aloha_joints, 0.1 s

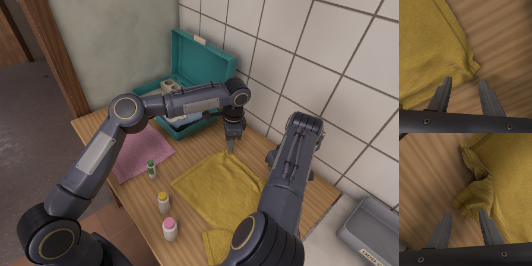R joints -18 65 6 30 -24 91 -39, 648 -42 73, 2 1 -100, -88 48 -1, 40. L joints 9 60 52 47 -61 94 -11, 637 165 65, 2 -1 -100, 60 80 0, 40. Torso joints 405. Base. Camera 182 -180 670, 47 53 -71, 77 -64 3
[0.157, 1.050, 0.908, 0.822, -1.068, 1.648, -0.194, 0.36, -0.319, 1.131, 0.103, 0.527, -0.413, 1.588, -0.688, 0.36, 0.405, 0.000, 0.000, 0.000]

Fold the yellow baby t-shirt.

[0.157, 1.063, 0.939, 0.805, -1.098, 1.679, -0.353, 0.36, -0.314, 1.132, 0.122, 0.522, -0.427, 1.598, -0.839, 0.36, 0.405, 0.000, 0.000, 0.000]
